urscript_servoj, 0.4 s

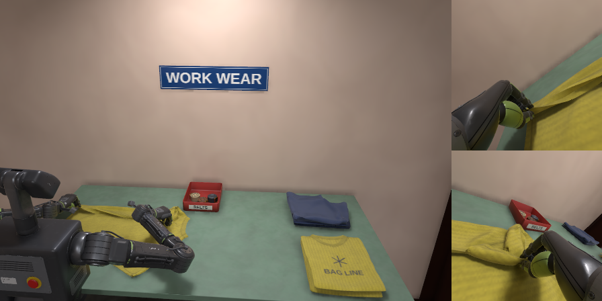R joints 42 51 -46 117 13 -88 84, 542 -291 44, 36 -1 -93, 77 -56 30, 0, tips 15 38 125, 22 52 126, 3 51 126, -13 48 122, -28 50 110. L joints 72 48 -90 98 -1 -48 90, 649 207 41, 58 -2 -81, -81 2 -58, 0, tips 16 -36 125, 22 -52 126, 2 -50 127, -13 -48 122, -28 -50 110. Torso joints 335. Base. Camera -820 -708 994, 92 7 -37, 8 -100 0
servoj([0.7354, 0.8873, -0.8024, 2.0454, 0.2222, -1.5323, 1.4619]) # right
rq_move(255) # right
set_thumb([0.015, 0.038, 0.125]) # right
set_index([0.022, 0.052, 0.126]) # right
set_middle([0.003, 0.051, 0.126]) # right
set_ring([-0.013, 0.048, 0.122]) # right
set_little([-0.028, 0.050, 0.110]) # right
servoj([1.2610, 0.8352, -1.5740, 1.7110, -0.0094, -0.8425, 1.5759]) # left
rq_move(255) # left
set_thumb([0.016, -0.036, 0.125]) # left
set_index([0.022, -0.052, 0.126]) # left
set_middle([0.002, -0.050, 0.127]) # left
set_ring([-0.013, -0.048, 0.122]) # left
set_little([-0.028, -0.050, 0.110]) # left
set_torso([0.335])
set_base([0.000, 0.000, 0.0000])

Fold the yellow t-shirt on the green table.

rq_move(143) # right
set_thumb([0.015, 0.017, 0.124]) # right
set_index([0.021, 0.074, 0.125]) # right
set_middle([0.004, 0.076, 0.126]) # right
set_ring([-0.012, 0.069, 0.122]) # right
set_little([-0.028, 0.075, 0.110]) # right
rq_move(145) # left
set_thumb([0.015, -0.017, 0.124]) # left
set_index([0.021, -0.076, 0.124]) # left
set_middle([0.005, -0.073, 0.125]) # left
set_ring([-0.013, -0.070, 0.121]) # left
set_little([-0.028, -0.076, 0.110]) # left
set_base([0.000, 0.000, -0.0003])
